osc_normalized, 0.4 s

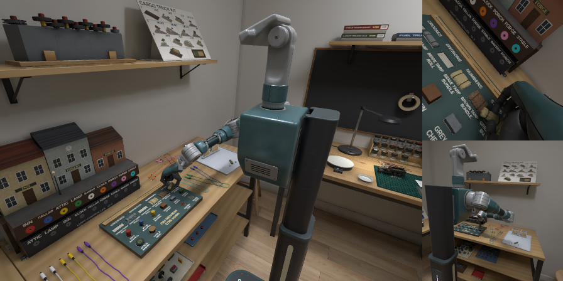R 487 30 51, 0 0 -100, 95 33 0, 3, tips 17 33 106, 18 59 108, 7 45 63, -10 42 56, -22 41 52. Base. Camera -118 651 680, 48 -78 -40, -85 -53 2

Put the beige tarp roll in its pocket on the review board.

[0.080, 0.582, 0.006, 0.006, 0.003, -0.312, 1.00, 0.000, 0.000, 0.000, 0.000, 0.000, 0.000, 0.000, 0.000, 0.000, 0.000, 0.000, 0.000, 0.000, 0.000, 0.000, 0.000, 0.000, 0.000]
